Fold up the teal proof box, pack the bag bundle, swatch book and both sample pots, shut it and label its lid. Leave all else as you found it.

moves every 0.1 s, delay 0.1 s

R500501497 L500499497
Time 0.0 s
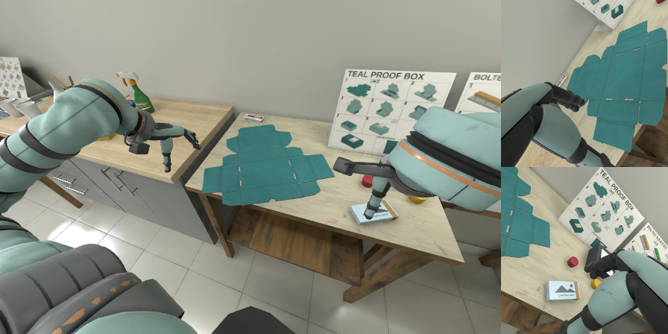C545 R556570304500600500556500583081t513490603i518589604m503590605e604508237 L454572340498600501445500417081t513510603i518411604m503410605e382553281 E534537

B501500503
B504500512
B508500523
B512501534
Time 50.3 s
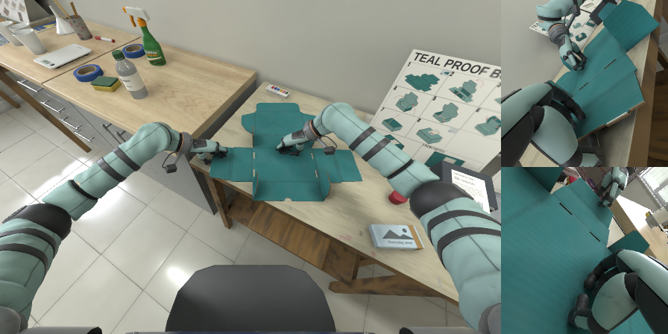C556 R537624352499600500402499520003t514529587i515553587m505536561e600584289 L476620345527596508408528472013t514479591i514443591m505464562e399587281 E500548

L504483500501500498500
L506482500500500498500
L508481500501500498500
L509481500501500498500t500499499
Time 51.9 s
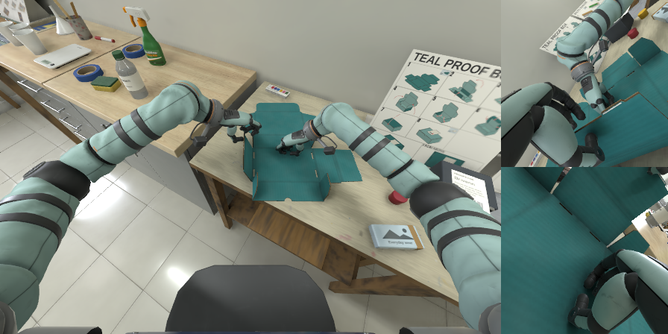C556 R537624352499600500402499520003t514529587i515553587m505536561e600584289 L505594345525596508408526472012t514478590i514443591m505464562e414574300 E500548

L527502499
L518501500500500501500
hold
hold
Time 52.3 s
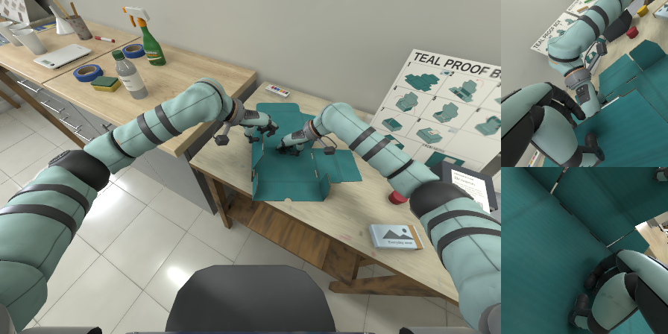C556 R537624352499600500402499520003t514529587i515553587m505536561e599584289 L513595345522597507407523472012t514478590i514443591m505463562e420573303 E500548

hold
L495494491499503502500
L490490481499506505500e490492500
L488490476500507507500e488491499
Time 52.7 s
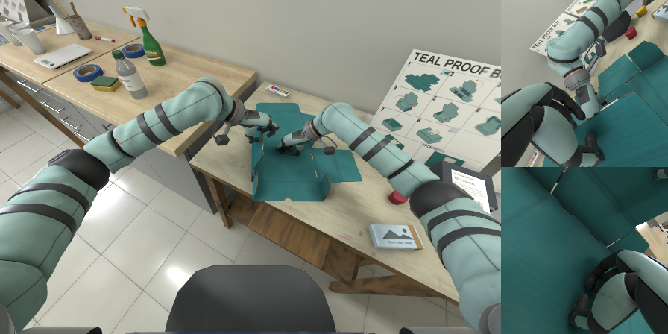C556 R537624352499600500402499520003t514529587i515553587m505536561e600584289 L512594343521598506406522473012t514478590i514443591m505463562e419572303 E500548

L488493474502508507500
L491501470506508508500
L494510467509507509500
L494514467511507509500
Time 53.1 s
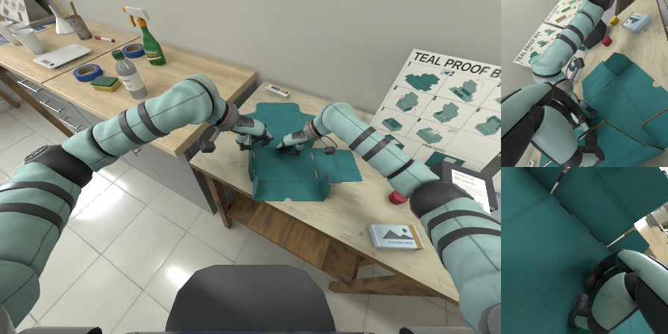C556 R537624352499600500402499520003t514529587i515553587m505536561e600584289 L506592330510599511402511486012t514478590i514443591m505463562e412569301 E500548

L495516469512507508500
L496524476513505507500
L498530483513503505500
L500519491508502503500t500501500
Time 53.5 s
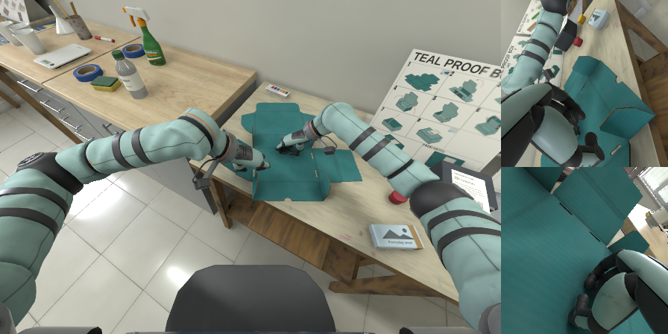C556 R537624352499600500402499520003t514529587i515553587m505536561e600584289 L504600319501596528400503495011t514477590i514443591m505463562e410572299 E500548

L501506497
hold
hold
L501507500
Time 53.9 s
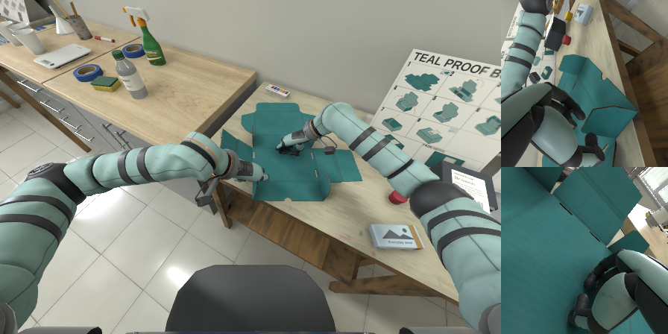C556 R537624352499600500402499520003t514529587i515553587m505536561e600584289 L504605317499594535400501497012t514478590i514443591m505463562e410576297 E500548

L501514500
L501517500
L500520500t500497500i500502501
L499519499t500495500i500503503
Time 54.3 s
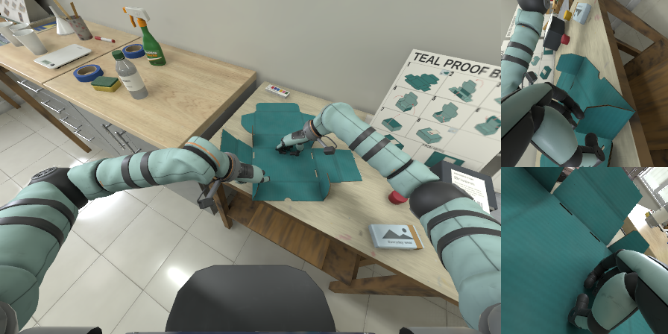C556 R537624353499600501402499520003t514529587i515553588m505536561e599584290 L504609317501594535400502497014t514478590i514440589m505463562e409580295 E500548

hold
Li500504500
Li501505500
L501499500500499500500i501505500
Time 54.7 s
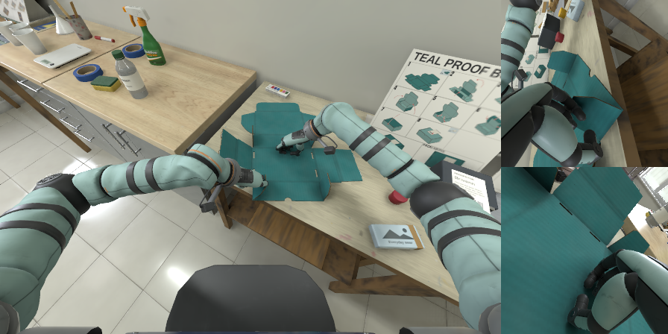C556 R537624352499600500402499520004t514528587i515553587m505536561e600584289 L504613317500594534400501497006t514473590i515445592m505463562e410582294 E500548

Lt501499500i501505500
Lt500498500i500505500
Li500505500
Lt500497500i500505500
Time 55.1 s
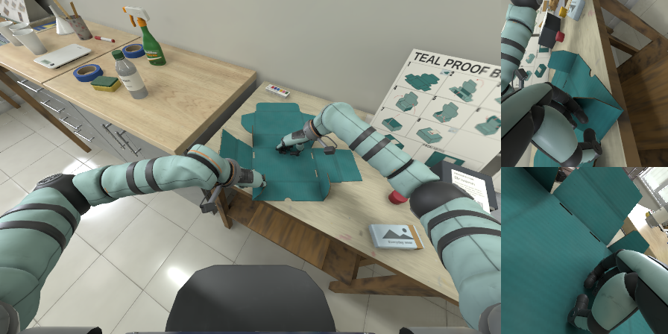C556 R537624352499600500402499520004t514528587i515553587m505536561e600584289 L504613317499594534400501496002t515472591i515451592m505463562e410582294 E500548

Lt500497500i501505500
Lt500496500
Lt500496500i500503500
Lt500496500
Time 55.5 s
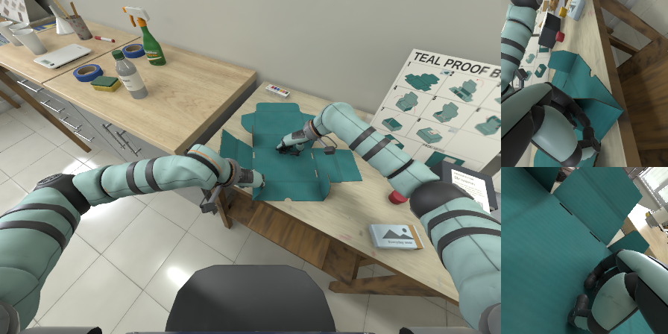C556 R537624352499600500402499520004t514528587i515553587m505536561e600584289 L504613317499594534400501496000t514469591i516456592m505464562e410582294 E500548

L500499501t500496500
L501498504t500500499i500502499
L501496508t501498498i501504497m500500499
L502495511m500500497
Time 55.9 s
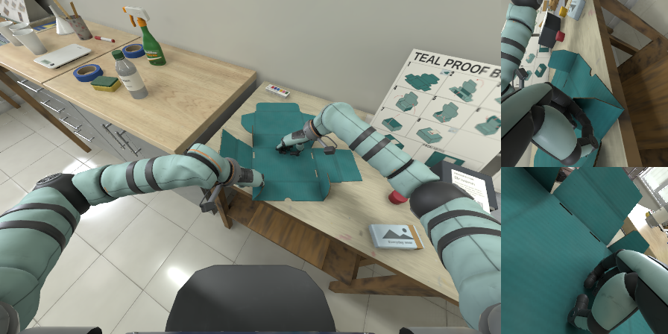C556 R537624352499600500402499520004t514528587i515553587m505536561e600584289 L504613318499594534400501496000t514466591i516457593m505464562e410581294 E500548

L502494512i501503498e503497504
L502494514m500500497e503498504
L502495515i500502499m500500498
L502498516m500500498
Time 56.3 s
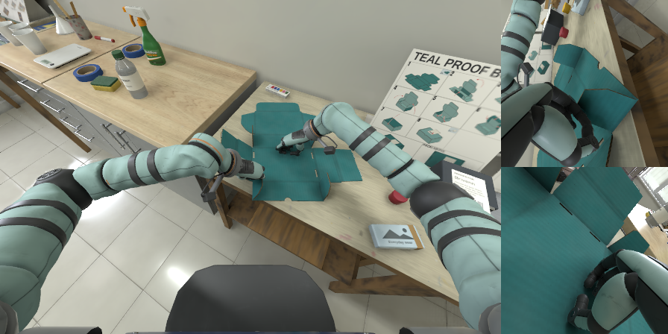C556 R537624352499600500402499520004t514528587i515553587m505536561e600584289 L504610324499594534400501496000t515467590i517458591m505463559e411579296 E500548

L502499516
L502501515
L502502514t500498499
L501502509
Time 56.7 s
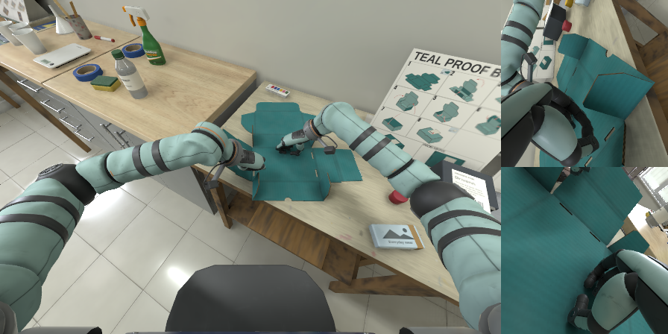C556 R537624352499600500402499520004t514528587i515553587m505536561e600584289 L505611330499594534400501496000t515467590i516458591m505463558e413578298 E500548

hold
hold
hold
L501490500t500500499i500500499
